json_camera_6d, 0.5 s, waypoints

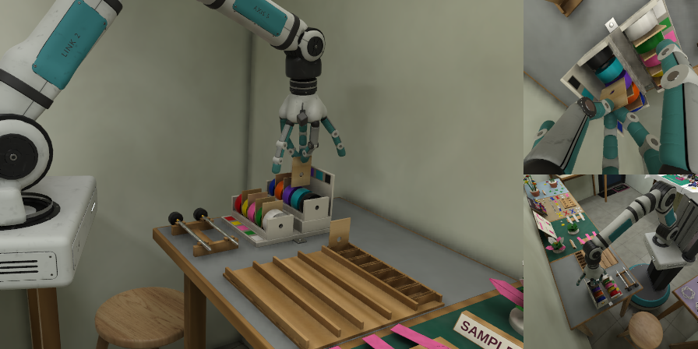R 93 -43 1165, 2 92 40, -51 -33 79, 2, tips 0 -7 146, 89 -29 145, 6 8 147, -6 8 147, -90 -29 145. Base. Camera 448, 4 -96 -28
{"arm": {"position": [0.093, -0.043, 1.165], "rotation": [-0.859, 0.220, -0.462, -0.512, -0.333, 0.792], "gripper": 0.002, "thumb": [0.000, -0.007, 0.146], "index": [0.089, -0.029, 0.145], "middle": [0.006, 0.008, 0.147], "ring": [-0.006, 0.008, 0.147], "little": [-0.090, -0.029, 0.145]}, "base": [0.000, 0.000, 0.000]}

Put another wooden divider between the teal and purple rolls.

{"arm": {"position": [0.085, -0.006, 1.171], "rotation": [-0.840, 0.357, -0.408, -0.521, -0.322, 0.791], "gripper": 0.000, "thumb": [0.000, 0.001, 0.142], "index": [0.089, -0.029, 0.145], "middle": [0.000, 0.001, 0.142], "ring": [0.000, 0.001, 0.142], "little": [-0.089, -0.029, 0.145]}, "base": [0.000, 0.000, 0.000]}
